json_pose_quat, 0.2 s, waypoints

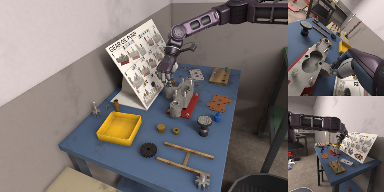R 577 -10 93, -3 2 -100, 21 98 1, 2, tips 13 30 105, 20 43 106, 6 47 105, -8 35 51, -18 34 45. Base. Camera 357 645 518, 38 -73 -57, -91 -40 -10
{"arm": {"position": [0.577, -0.010, 0.093], "rotation": [0.017, -0.104, -0.994, -0.009], "gripper": 0.002, "thumb": [0.013, 0.030, 0.105], "index": [0.020, 0.043, 0.106], "middle": [0.006, 0.047, 0.105], "ring": [-0.008, 0.035, 0.051], "little": [-0.018, 0.034, 0.045]}, "base": [0.000, 0.000, 0.000]}

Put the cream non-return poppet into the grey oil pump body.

{"arm": {"position": [0.577, -0.010, 0.092], "gripper": 0.010, "thumb": [0.013, 0.025, 0.105], "index": [0.020, 0.051, 0.107], "middle": [0.006, 0.053, 0.105]}}
